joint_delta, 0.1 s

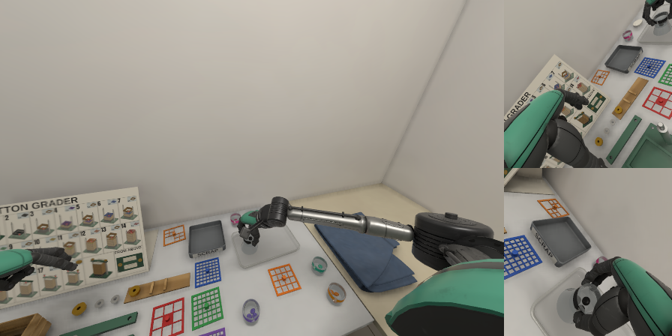R joints 49 60 -67 111 42 -52 40, 486 -194 99, 0 0 -100, 95 30 0, 40, tips 15 18 124, 24 73 125, 6 75 125, -10 43 56, -22 42 51. L joints 114 92 -113 131 81 -53 12, 403 269 251, 1 0 -100, -87 49 -1, 96, tips 15 12 123, 24 -105 124, 6 -106 125, -10 -40 66, -22 -39 60. Torso joints 333. Base. Camera 105 -36 616, 80 -35 -48, -39 -92 2

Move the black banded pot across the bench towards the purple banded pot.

R479478483580418439594485t502519495i499490498m500489497r500500500l500500500 L499500499500499501500500t500500500i499500500r500500500l501500500 B500500500
